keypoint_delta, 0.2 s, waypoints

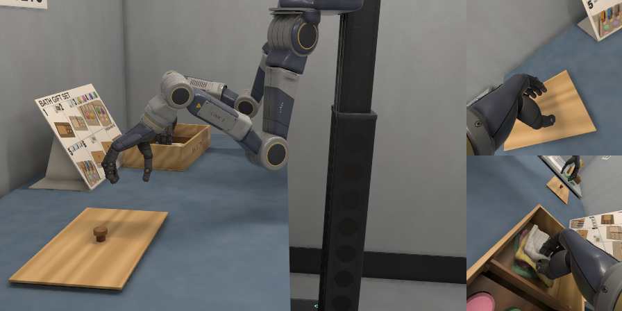R -224 406 1718, 0 100 -6, -10 -6 -99, 22, tips 15 29 124, 21 65 126, 4 65 125, -12 66 122, -28 68 109. L -238 349 1109, 0 100 0, 100 0 4, 56, tips 15 -11 124, 21 -82 125, 4 -82 125, -13 -82 121, -27 -85 109. Base. Camera 475, 0 26 97, 100 -2 0

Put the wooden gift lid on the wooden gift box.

R500491500500499496501500505t500500500i500500500m500500500r500500500l500500500 L496501485503501501494500499t500500500i500500500m500500500r500500500 B500500500
